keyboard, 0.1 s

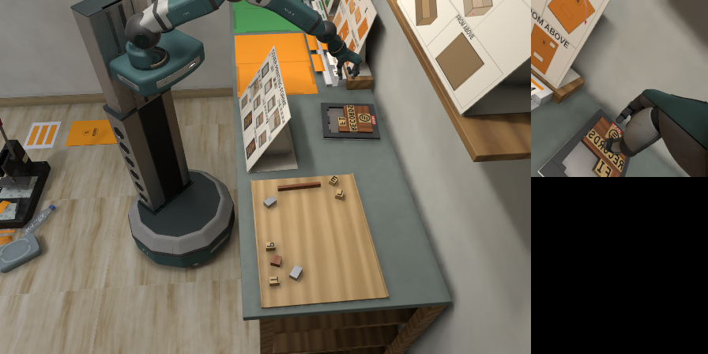R 325 983 1320, 0 100 1, 100 0 7, 20, tips 16 22 125, 15 72 125, 6 43 74. Base. Camera 1172, 0 77 63, 100 0 0

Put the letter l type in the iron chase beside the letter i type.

B -27 0 -1.4
